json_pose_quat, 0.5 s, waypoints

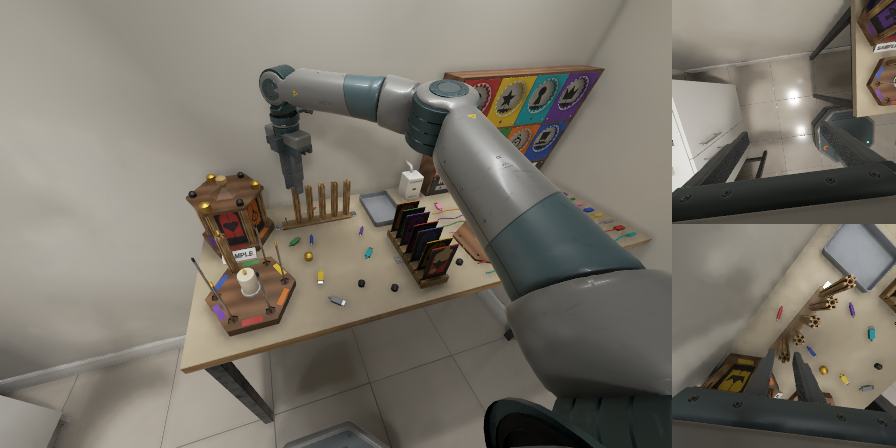R 728 -66 145, 0 0 -100, -86 -51 0, 32. L 458 536 295, 0 0 -100, 0 -100 0, 128. Base. Head -16 42. Camera 136 -21 527, 71 -21 -67, -27 -96 0
{"right": {"position": [0.728, -0.066, 0.145], "rotation": [0.001, 0.868, -0.497, -0.001], "gripper": 0.032}, "left": {"position": [0.458, 0.536, 0.295], "rotation": [0.001, 1.000, 0.001, -0.001], "gripper": 0.128}, "base": [0.000, 0.000, 0.000], "head": [-0.279, 0.733]}

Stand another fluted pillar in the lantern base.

{"right": {"position": [0.728, -0.067, 0.121]}, "left": {"rotation": [0.000, 1.000, 0.001, 0.000]}, "base": [0.000, 0.000, 0.001]}
